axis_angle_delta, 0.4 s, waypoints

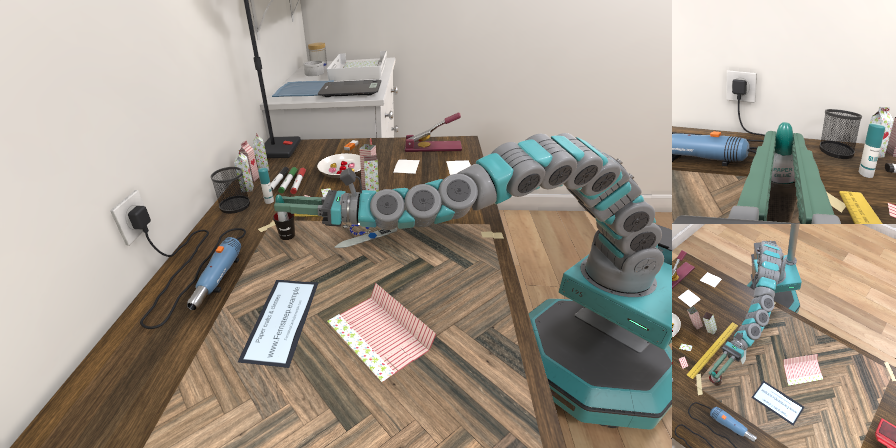R 843 -414 851, 71 -70 6, -70 -71 0, 18. Camera 1152 317 1288, -44 -72 -54, -82 57 -9

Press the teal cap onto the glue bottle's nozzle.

position: -0.1 0.0 0.5; rotation: 0.23 -0.91 -0.34 0.2; gripper: 0.0
